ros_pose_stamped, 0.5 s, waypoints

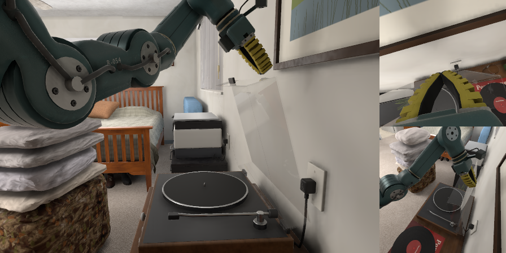R 408 -414 450, -1 -63 -77, -100 0 1, 0. Camera -190 -201 415, 98 -4 -17, -4 -100 -2
pose: {position: {x: 0.4084, y: -0.4143, z: 0.4501}, orientation: {x: 0.666, y: -0.666, z: 0.235, w: 0.240}}
gripper: {position: 0.0000}

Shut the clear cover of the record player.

pose: {position: {x: 0.4097, y: -0.4251, z: 0.4244}, orientation: {x: 0.665, y: -0.665, z: 0.240, w: 0.240}}
gripper: {position: 0.0005}
